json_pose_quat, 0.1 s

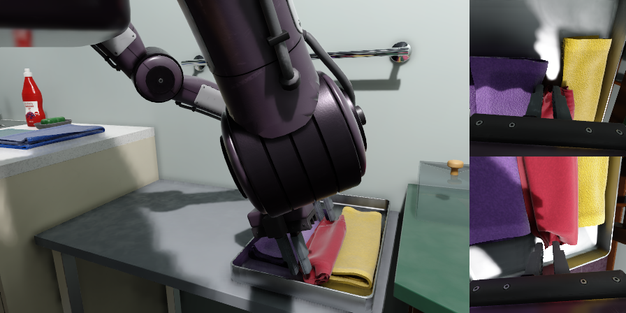R 416 -18 753, 17 -30 -94, 44 -83 34, 14. L 618 101 753, 18 -29 -94, 42 -84 34, 14. Base. Camera 21 -429 1104, 53 81 -25, 83 -55 -4
{"right": {"position": [0.416, -0.018, 0.753], "rotation": [0.169, 0.955, 0.239, 0.048], "gripper": 0.014}, "left": {"position": [0.618, 0.101, 0.753], "rotation": [0.162, 0.958, 0.230, 0.055], "gripper": 0.014}, "base": [0.000, 0.000, 0.000]}

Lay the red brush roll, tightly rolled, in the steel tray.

{"right": {"position": [0.414, -0.016, 0.763]}, "left": {"position": [0.616, 0.104, 0.764], "rotation": [0.163, 0.958, 0.230, 0.054]}}
